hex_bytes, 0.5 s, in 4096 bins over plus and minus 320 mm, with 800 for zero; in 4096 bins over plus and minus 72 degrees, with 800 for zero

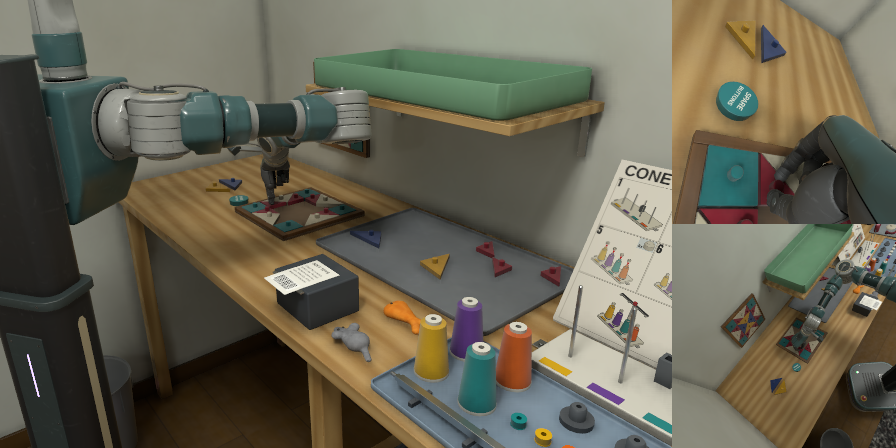R -191 524 1442, -1 100 1, -19 -1 98, 2, tips 15 35 124, 16 59 125, 6 44 68, -10 41 60, -21 41 55. Base. Camera 558, -1 39 92, 100 3 0

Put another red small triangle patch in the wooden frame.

8007FE806800800800FFF7FE7F4806800800800800800800800800800800800800800800800
